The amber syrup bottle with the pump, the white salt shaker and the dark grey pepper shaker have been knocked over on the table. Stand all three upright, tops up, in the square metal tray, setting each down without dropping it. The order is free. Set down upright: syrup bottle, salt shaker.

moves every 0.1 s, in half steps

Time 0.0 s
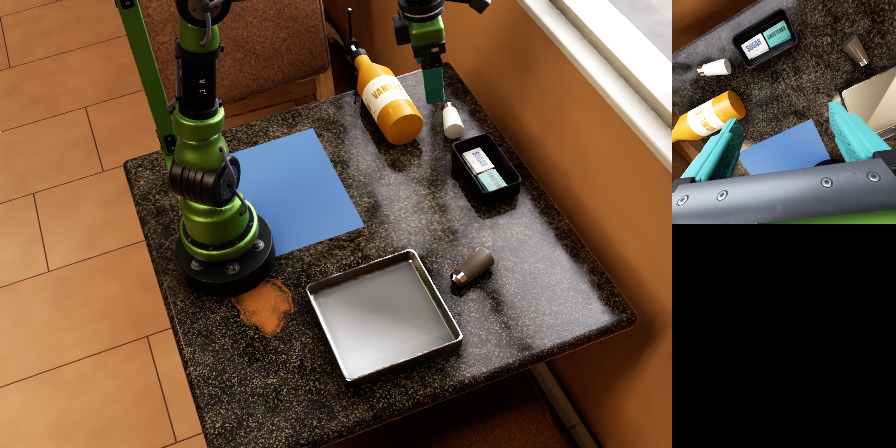C550 R521727516510599497507496400094e441664495

hold
R502506507499494502500
R504518519500486504478
R506536536499470508500
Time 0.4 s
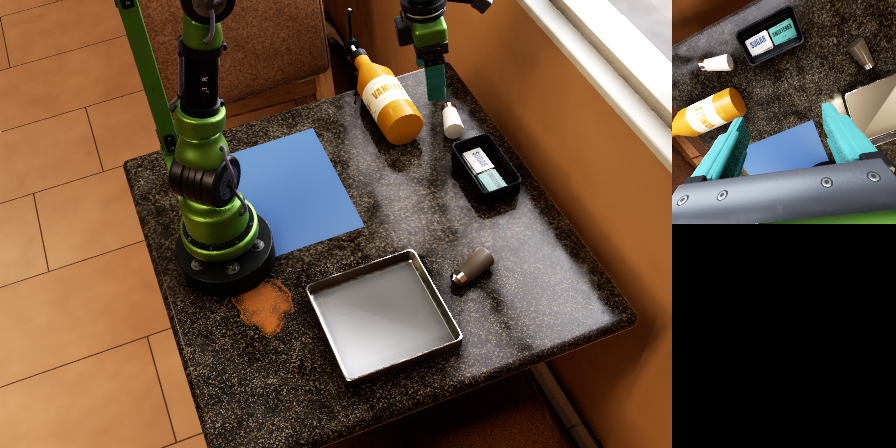C550 R522730519508600497515496401073e442665497

R509554555498452512500
R513566567497442514500
R515572572497440514500
R519572574494438515500
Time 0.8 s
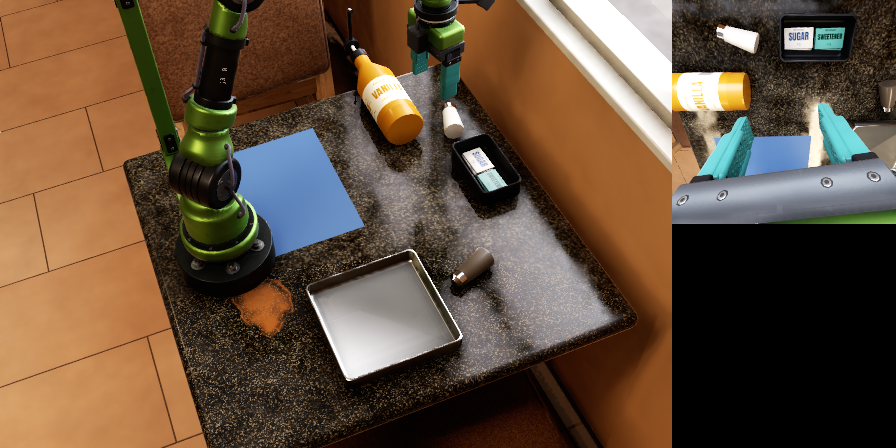C550 R525745534498600496556497417072e452671510

R521572574491436514500
R521572574489436513500
R521572574488438510500
R525574569486438510500
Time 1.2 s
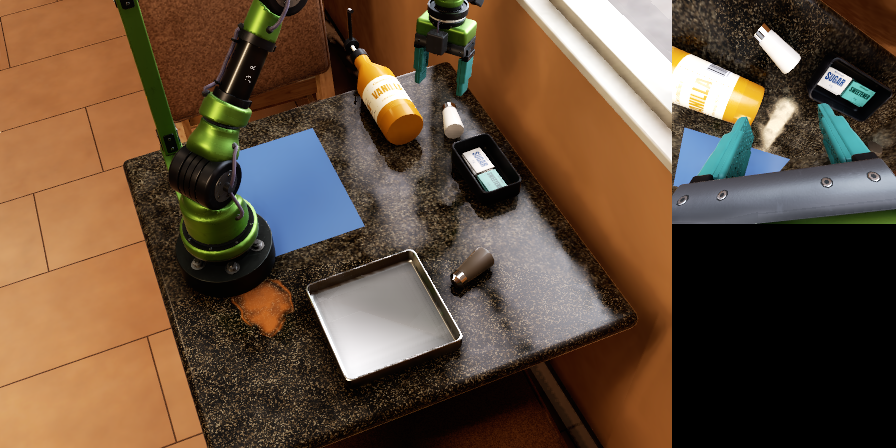C550 R530761550493598484588499453072e465684524

R526576567486436508500
R524574560487440506500
R521566551486448503500
R517550539489462500500
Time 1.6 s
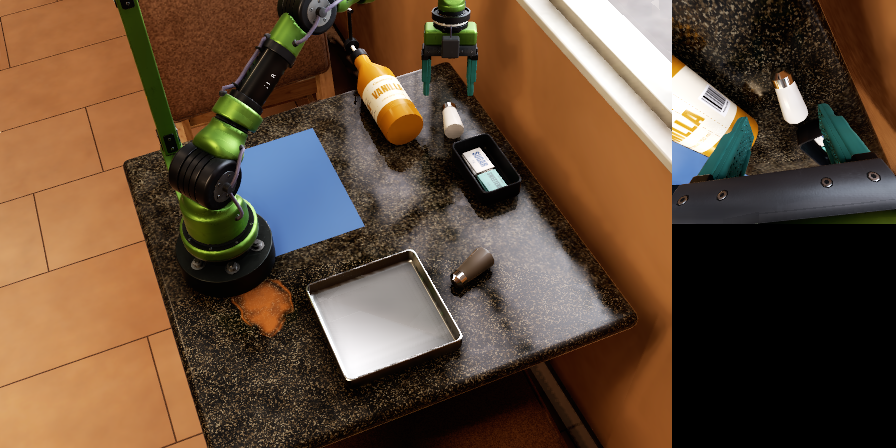C550 R534777563498596471600501494072e473703535

R512532526494474500500
R506516513496486499500
R502506505
hold
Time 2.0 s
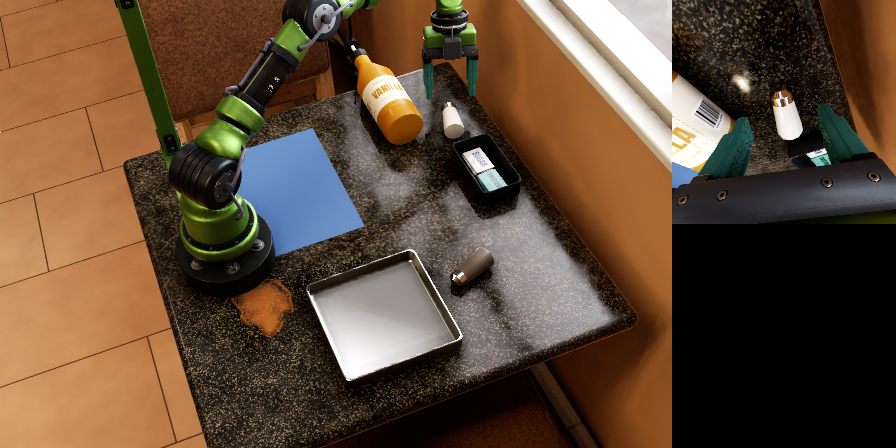C550 R536780565501595468600500503072e474708538

hold
hold
hold
R501518492502498501500
R499536485502496501500
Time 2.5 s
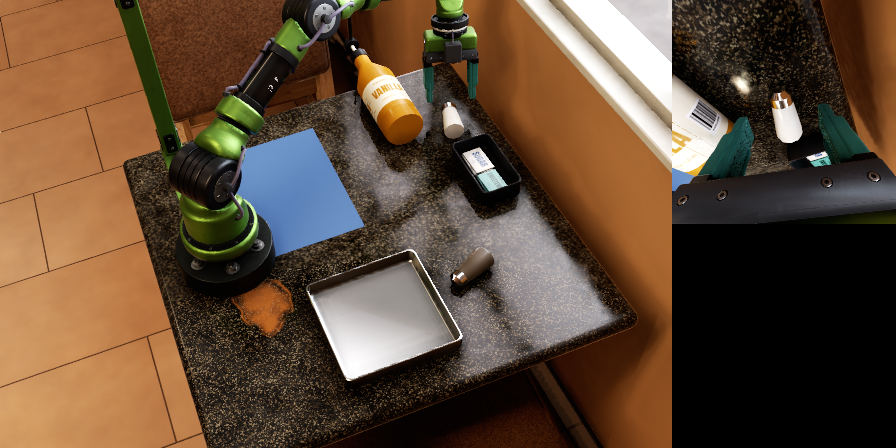C550 R536783564501595469600500504072e474708537

R500544483500496500500
R499546485500498500480
R501536487
R501522492
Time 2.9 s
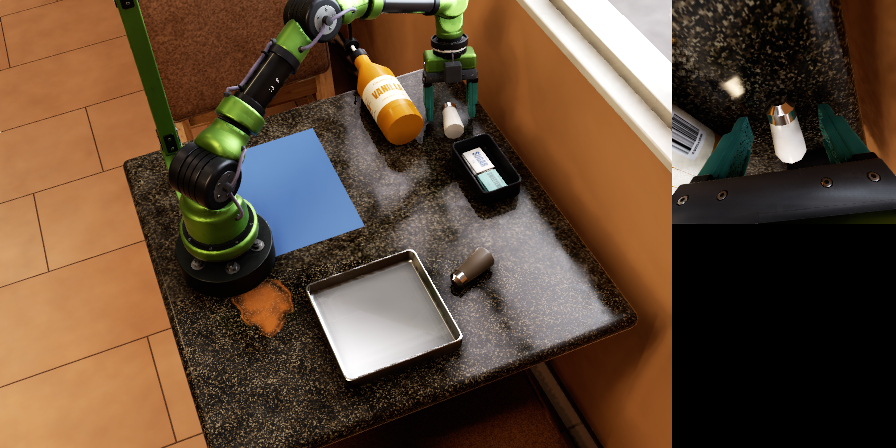C550 R536791561501595469600500505072e475709538

R501510496
hold
hold
R500500500500500500460
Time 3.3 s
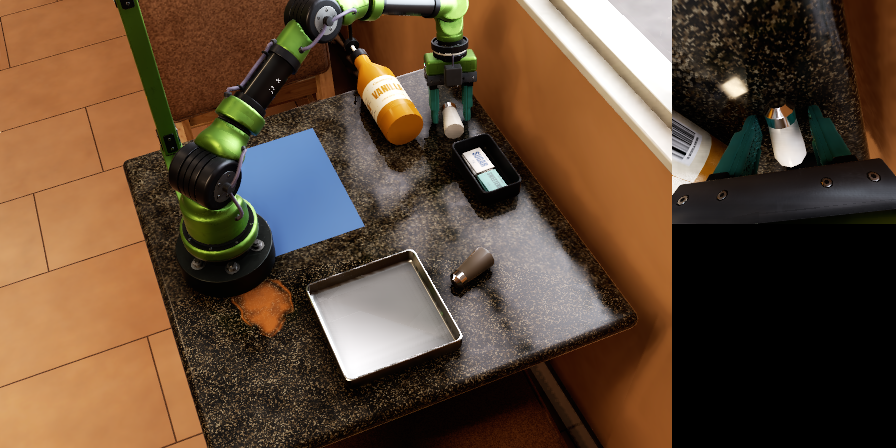C550 R536792561501595469600500505052e475709538

R500500500500500500460
R500500500500500500462
hold
hold
hold
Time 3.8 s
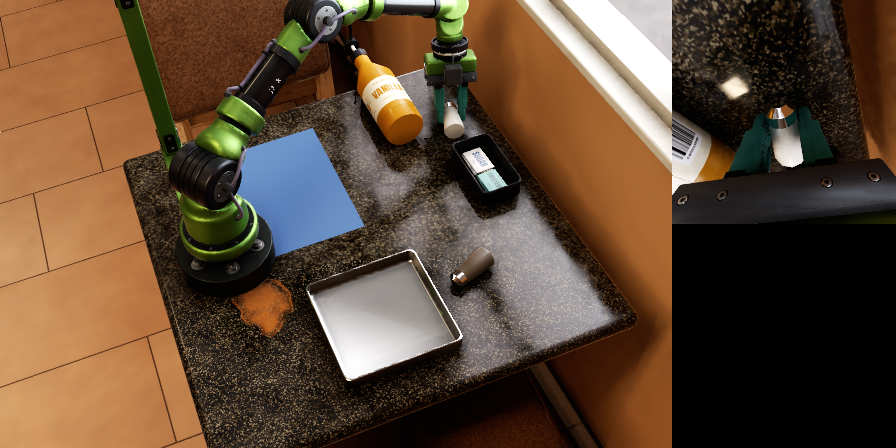C550 R536792561501595469600500505032e475709538

hold
hold
hold
R500484500503494499500
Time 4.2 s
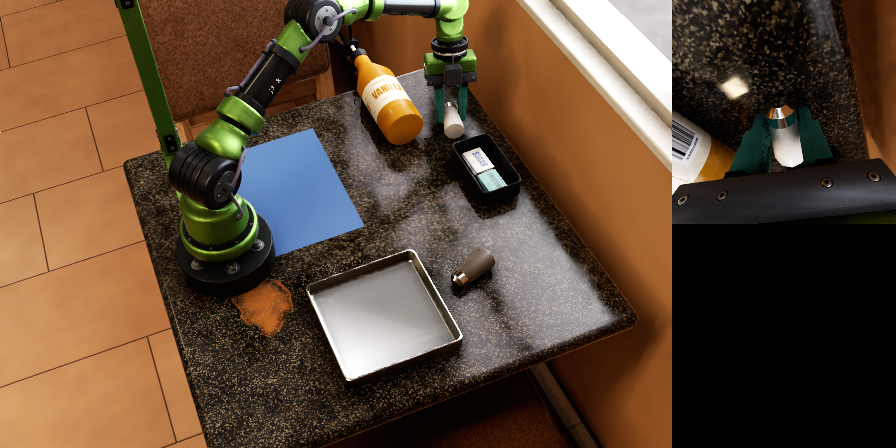C550 R536792561501595469600500505032e475709538

R499466497506484500500
R496450488514468503500
R492444476519456505500
R487448465521450508500
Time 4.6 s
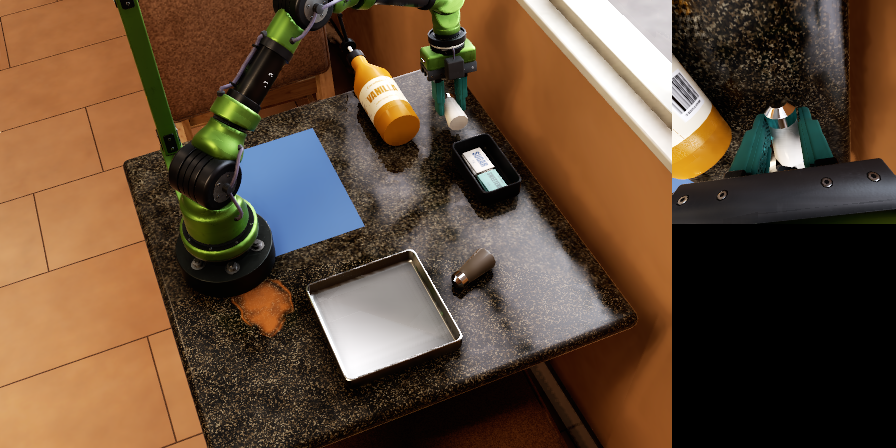C550 R535782558506598480596500528032e472696531

R484460458518448509500
R482468452517446511500
R479474447517446513500
R478480445516446515500
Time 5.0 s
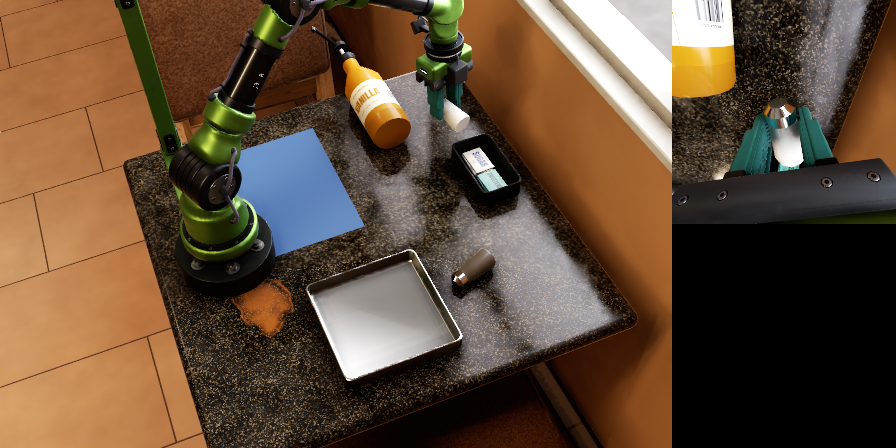C550 R531775547503600496577500564032e469682515

R476484444513444516500
R474486439513444518500
R473488436512446519500
R472490432509446521500
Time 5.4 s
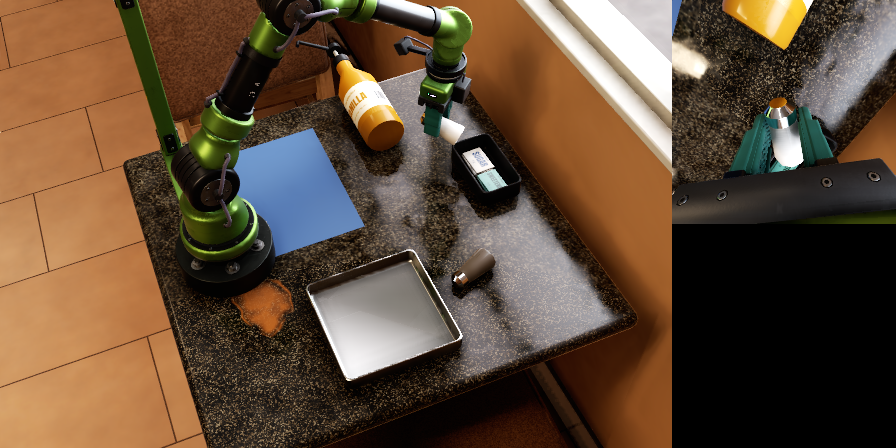C550 R525772534490599505544500590032e470676503

R472490427507446522500
R471490423503446525500
R471490418501446526500
R471492414500446528500
